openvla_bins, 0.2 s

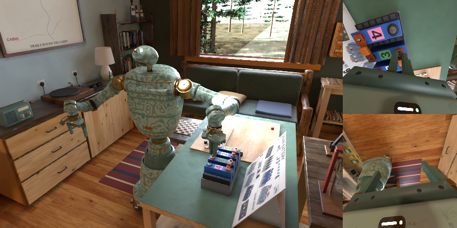R -632 136 1560, 5 87 49, -93 -14 33, 110. L 207 192 1138, 3 91 40, -60 -31 74, 12. Base. Camera 802, -2 -91 -41

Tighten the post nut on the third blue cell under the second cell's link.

128 128 128 128 128 128 255 128 127 128 127 62 98 37 128 128 128
